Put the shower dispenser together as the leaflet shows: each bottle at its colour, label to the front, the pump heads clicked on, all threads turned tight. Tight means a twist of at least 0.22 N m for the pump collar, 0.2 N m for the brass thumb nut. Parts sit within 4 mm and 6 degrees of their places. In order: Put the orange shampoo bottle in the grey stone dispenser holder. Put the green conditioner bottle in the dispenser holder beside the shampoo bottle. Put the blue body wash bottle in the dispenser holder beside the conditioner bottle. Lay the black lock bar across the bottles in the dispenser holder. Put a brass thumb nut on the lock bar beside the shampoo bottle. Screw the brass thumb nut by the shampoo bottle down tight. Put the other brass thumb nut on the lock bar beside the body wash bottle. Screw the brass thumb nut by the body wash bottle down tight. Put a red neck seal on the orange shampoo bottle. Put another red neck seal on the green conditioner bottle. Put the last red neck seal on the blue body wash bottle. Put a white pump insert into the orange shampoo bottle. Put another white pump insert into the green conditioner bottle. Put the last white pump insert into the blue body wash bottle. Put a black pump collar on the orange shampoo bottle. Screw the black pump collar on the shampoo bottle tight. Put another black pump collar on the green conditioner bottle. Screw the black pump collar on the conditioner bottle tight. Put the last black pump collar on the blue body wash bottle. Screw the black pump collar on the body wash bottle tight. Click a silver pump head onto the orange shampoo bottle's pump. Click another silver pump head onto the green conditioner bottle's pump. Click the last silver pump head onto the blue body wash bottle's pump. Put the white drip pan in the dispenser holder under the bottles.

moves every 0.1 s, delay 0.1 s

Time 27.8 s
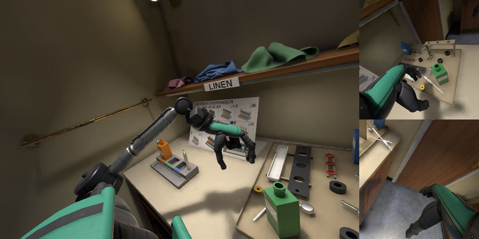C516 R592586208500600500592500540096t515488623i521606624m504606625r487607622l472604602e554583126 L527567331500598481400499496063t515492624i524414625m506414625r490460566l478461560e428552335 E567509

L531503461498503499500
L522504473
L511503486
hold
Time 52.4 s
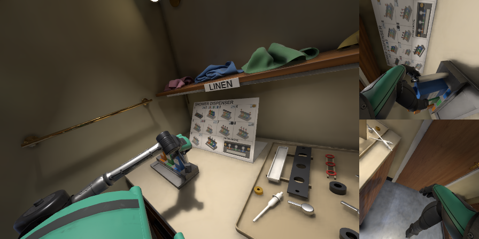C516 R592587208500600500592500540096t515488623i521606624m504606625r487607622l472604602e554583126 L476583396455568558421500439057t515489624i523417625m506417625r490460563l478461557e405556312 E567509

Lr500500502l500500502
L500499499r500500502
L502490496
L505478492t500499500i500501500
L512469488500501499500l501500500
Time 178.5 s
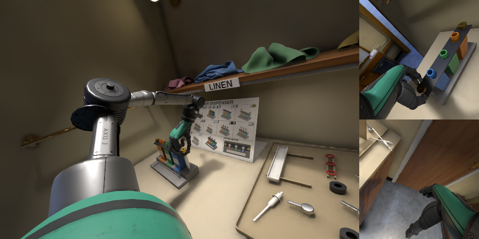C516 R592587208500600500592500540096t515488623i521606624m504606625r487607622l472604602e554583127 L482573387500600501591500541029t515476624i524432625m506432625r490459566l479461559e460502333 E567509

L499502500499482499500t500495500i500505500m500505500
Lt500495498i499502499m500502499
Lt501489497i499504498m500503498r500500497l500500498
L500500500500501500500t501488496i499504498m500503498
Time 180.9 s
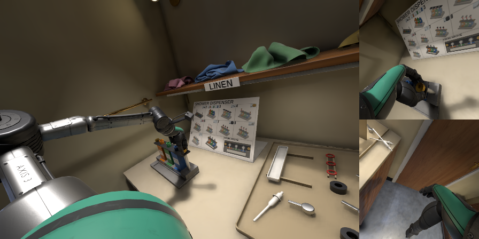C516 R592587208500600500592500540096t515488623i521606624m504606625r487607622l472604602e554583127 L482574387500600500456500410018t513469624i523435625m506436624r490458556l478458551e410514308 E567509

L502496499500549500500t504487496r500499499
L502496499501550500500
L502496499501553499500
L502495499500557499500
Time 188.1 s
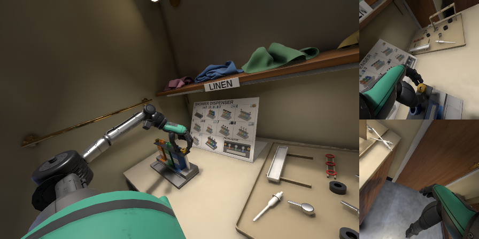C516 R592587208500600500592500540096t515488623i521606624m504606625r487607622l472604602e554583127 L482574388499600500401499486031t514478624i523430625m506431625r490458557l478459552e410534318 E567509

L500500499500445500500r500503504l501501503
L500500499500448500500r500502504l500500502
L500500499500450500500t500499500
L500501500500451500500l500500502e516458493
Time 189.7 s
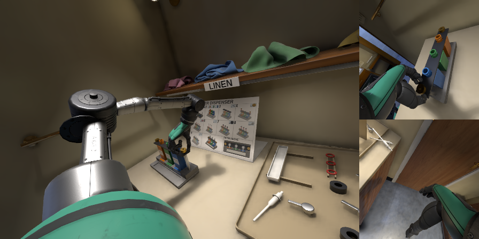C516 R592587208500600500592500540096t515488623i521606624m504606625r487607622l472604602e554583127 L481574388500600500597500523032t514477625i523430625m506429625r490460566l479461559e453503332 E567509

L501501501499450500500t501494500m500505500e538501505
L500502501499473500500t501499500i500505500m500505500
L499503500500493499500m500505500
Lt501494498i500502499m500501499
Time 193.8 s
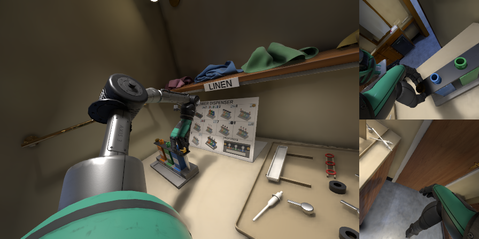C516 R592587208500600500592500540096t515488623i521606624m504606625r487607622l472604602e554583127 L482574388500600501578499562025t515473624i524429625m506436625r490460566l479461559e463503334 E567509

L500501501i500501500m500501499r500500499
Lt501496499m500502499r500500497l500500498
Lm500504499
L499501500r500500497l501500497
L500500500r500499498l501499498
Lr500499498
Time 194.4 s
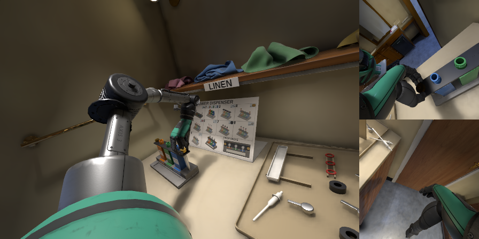C516 R592586208500600500592500540096t515488623i521606624m504606625r487607622l472604602e554583127 L482574388500600501578500562024t515472624i524431625m506436625r490459562l479460556e463503333 E567509

Ll500499499
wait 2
Lt500499500m500502500
Lt501500500m500501500
Lt500501500i500499500m500499500
Lt500502500i500498500m500498500
Lt500503500i500497500m500497500
Lt500504500i500496500m500497500
Li500498500m500496500
Li500501500m500496500
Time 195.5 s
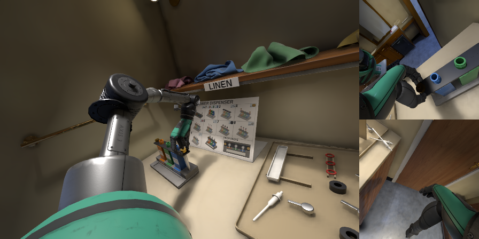C516 R592586208500600500592500540096t515488623i521606624m504606625r487607622l472604602e554583127 L482574388500600501578500562031t515476624i524427625m506433625r490459561l479460555e463503333 E567509

Li500503500
Lm500498500
hold
hold
L499493500m500501500
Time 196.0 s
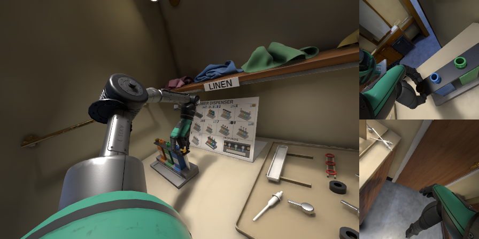C516 R592586208500600500592500540096t515488623i521606624m504606625r487607622l472604602e554583127 L482574388500600501578500562032t515477624i524429625m506429625r490459561l479460555e463503333 E567509

L498487500500500499500
L498488500t500501500m500498500r500500502l500500501
Lt500502500i500499500l500501502
Lr500501503l500501503
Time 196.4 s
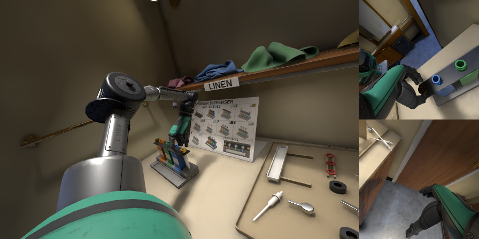C516 R592586208500600500592500540096t515488623i521606624m504606625r487607622l472604602e554583127 L482570388501600501578499562034t515477624i524429625m506428625r490459563l478460557e462502333 E567509

Lr500500502
Lr500500502
L500502499r500500502l501500501
L501506500499500501500
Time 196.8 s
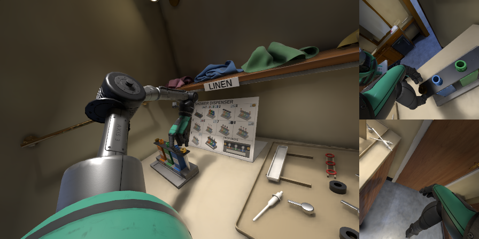C516 R592586208500600500592500540096t515488623i521606624m504606625r487607622l472604602e554583127 L481570388501600501578499562035t515478624i524428625m506427625r490460565l478461559e462502332 E567509

L501510500
L500512500
L500510500
hold
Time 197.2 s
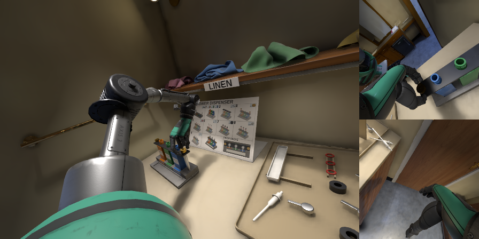C516 R592586208500600500592500540096t515488623i521606624m504606625r487607622l472604602e554583127 L482574387499600500578501562035t515478624i524428625m506428624r490460566l479461559e463503334 E567509

hold
R501500501
Lt500495500i500504500m500504501
Lt500490500i500509500m500509501
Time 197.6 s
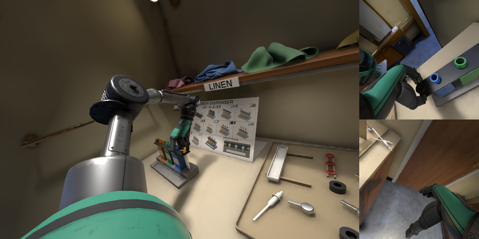C516 R592587208500600500592500540096t515488623i521606624m504606625r487607622l472604602e554583127 L482574388499600499578501562035t515479624i524428625m506428624r490460566l479461559e463504334 E567509

Lt500496500i500501500m500500501
Lt501490498i499503499m500501499r500500498l500500498
Lt501484495i499506498m500502498r500500497
Li499508498l500500497
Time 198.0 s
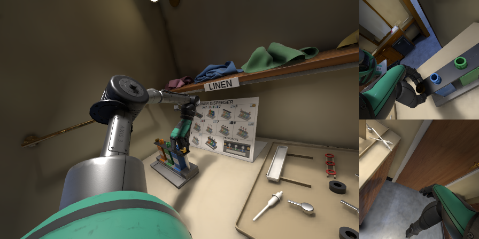C516 R592587208500600500592500540096t515488623i521606624m504606625r487607622l472604602e554583127 L482574388499600500578501562029t515475624i524429625m506432624r490460565l479461558e463503334 E567509

Lt502485496r500500497
Lr500500497l501499498
Lr500500497l501499498
Lr500500497l500499498
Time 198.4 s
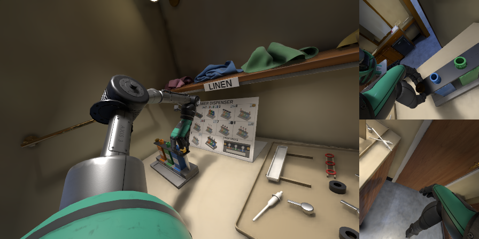C516 R592587208500600500592500540096t515488623i521606624m504606625r487607622l472604602e554583127 L482574388499600500578501562028t515475624i524429625m506435623r490460560l479460554e463503334 E567509

hold
L500500500500500500500r500499497l500500498
hold
Ll500499498
Lr499499499
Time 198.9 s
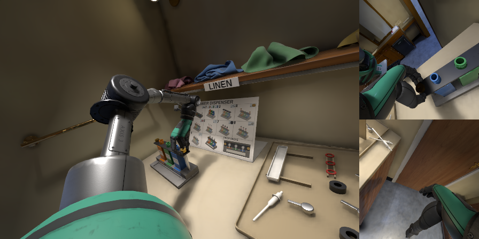C516 R592586208500600500592500540096t515488623i521606624m504606625r487607622l472604602e554583127 L482574388499600500578501563027t515474624i524429625m506435623r490458557l478458552e463503334 E567509

hold
Lt501489497i499507499m499500500r500500501l500500501
Lt501497499i499503499m500496501r500502503l500500503
Lt500503500i499500500m500494502r500501505l500501504
Lt500505500i500499500m500494502l501502506
Lr500500503
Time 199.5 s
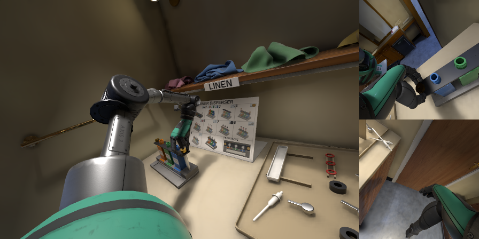C516 R592586208500600500592500540096t515488623i521606624m504606625r487607622l472604602e554583127 L482574388499600500578501563033t515477624i524428625m506430624r490460562l479460557e463503334 E567509

Lm500497501r500500502
Lm500497501r500500502
Lm500496501r500500502l500500501
Lr500500502
Lr500500502
Lm501496501
L499499500m501497502
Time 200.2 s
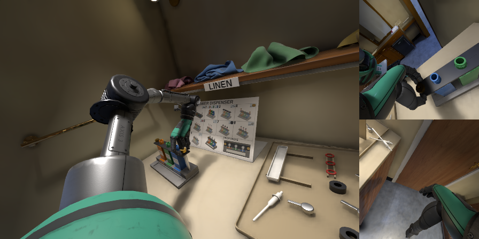C516 R592587208500600500592500540096t515488623i521606624m504606625r487607622l472604602e554583127 L482574388499600500578501562036t514479624i524428625m506428625r490460566l479461559e463503334 E567509

L499496500500500499500m501497502
L499493500
L499490500m499500500
L499490500m499502499
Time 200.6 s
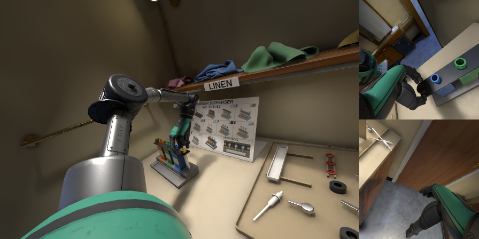C516 R592586208500600500592500540096t515488623i521606624m504606625r487607622l472604602e554583127 L482571388500600500578500563037t514479624i524428625m506426626r490460566l479461559e463503333 E567509

hold
hold
L500500500
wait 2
L500503500
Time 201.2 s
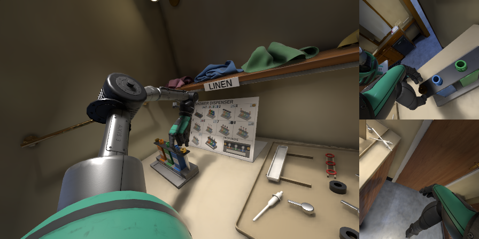C516 R592586208500600500592500540096t515488623i521606624m504606625r487607622l472604602e554583127 L482570388500600500578500563037t514479624i524428625m506427626r490460566l479461559e462502333 E567509

L500508500
L500512500500500499500
L500512500
L500508500
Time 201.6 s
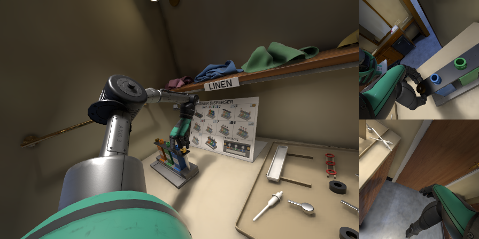C516 R592586208500600500592500540096t515488623i521606624m504606625r487607622l472604602e554583127 L482574388501600500578500562036t514479624i524428625m506428625r490460566l479461559e462503334 E567509

hold
Lt501497500i500504500m500503501
Lt501491500i500510500m500508501
L501504501t501499500i499501500m500500501
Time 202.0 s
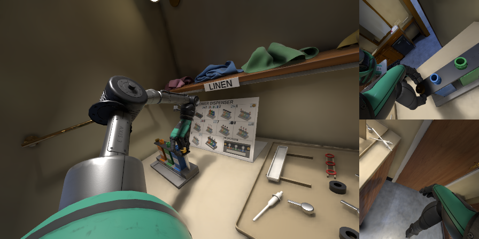C516 R592587208500600500592500540096t515488623i521606624m504606625r487607622l472604602e554583127 L482574388500600499578500562030t515477624i524431626m506432625r490460566l479461559e462504334 E567509

Lt501493499i499502499m500502500r500500499l500500499
Lt501487497i499505498m500502498r500500497l501500497
Lt501484496i499508498m500505498
Lr500500497
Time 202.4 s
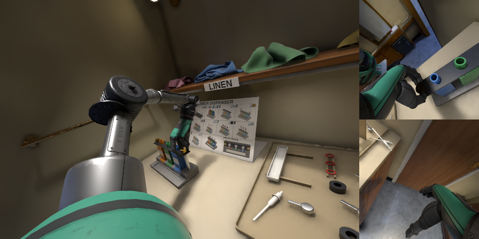C516 R592587208500600500592500540096t515488623i521606624m504606625r487607622l472604602e554583127 L482574388500600500578500563028t515475624i524429625m506434623r490460563l479461557e462504334 E567509

Lm500502500r500500497l500500498
Ll500500498
Lr500500497l500500498
Lr500500497l501499498
Ll500500498
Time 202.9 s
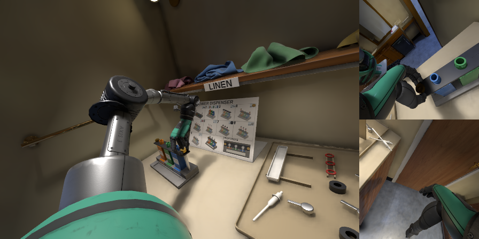C516 R592587208500600500592500540096t515488623i521606624m504606625r487607622l472604602e554583127 L482574388500600500578500563027t515475624i524429625m506436623r490460559l479460554e462504334 E567509

L500501500t501489497i499507499m500499500r500499500l500500499
L500498500t500496499i499503500m500496501r500500503l501501503
L500494500t500502500i499500500m500494502r500501504l500501504
L500491500t500504501m500494502r500500506
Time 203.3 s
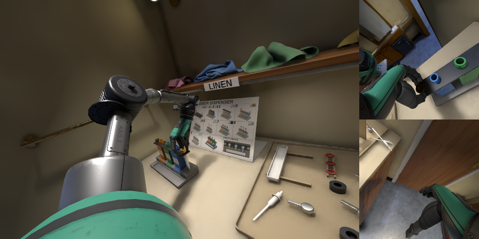C516 R592586208500600500592500540096t515488623i521606624m504606625r487607622l472604602e554583127 L482573388501600500578500563027t515473623i523430625m506432624r490460561l479461556e462503333 E567509

L500489500t500505501i500499500m500497501
L500490500l500500502
L500494500t500501500
hold
